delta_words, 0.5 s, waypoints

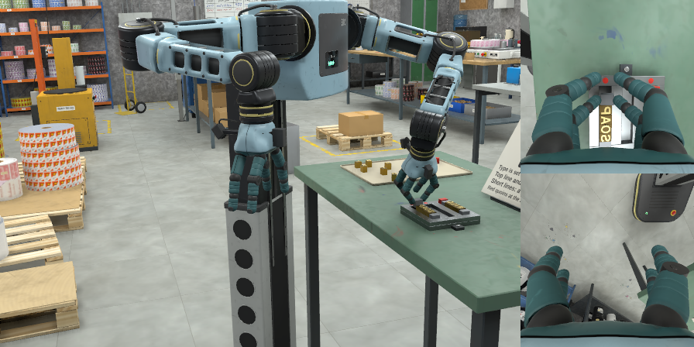R -13 299 999, 0 100 0, 46 0 89, 112, tips 19 -66 131, 19 66 131, -19 66 131, -19 -66 131. L 387 451 1456, 0 90 44, 96 -13 26, 15, tips 19 16 131, 19 -15 131, -19 -16 131, -19 16 131. Base. Camera 1369, -1 25 97, 100 4 0

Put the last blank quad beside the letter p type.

R right 0t500500500i500500500m500500500r500500500 L left 2 down 7 near 3 tipnear 1 tipleft 3 open 1t500500500i500500500m500512495r500488495 B500500500
